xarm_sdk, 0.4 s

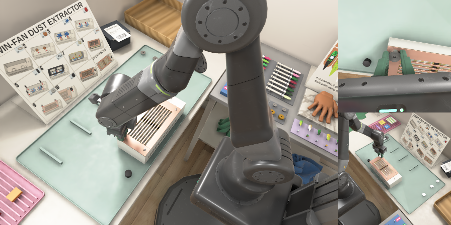R 466 86 94, 1 0 -100, 24 -97 0, 22. Base. Camera 205 380 790, 21 -54 -82, -85 -51 12
arm.set_servo_cartesian([465.8, 86.5, 93.9, 180.0, -0.3, 13.9])
arm.set_gripper_position(173)
base.move(0.0, 0.0, 0.0)

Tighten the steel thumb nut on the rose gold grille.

arm.set_servo_cartesian([464.5, 85.9, 94.3, 179.9, -0.4, -37.2])
arm.set_gripper_position(72)
base.move(0.1, 0.0, 0.0)
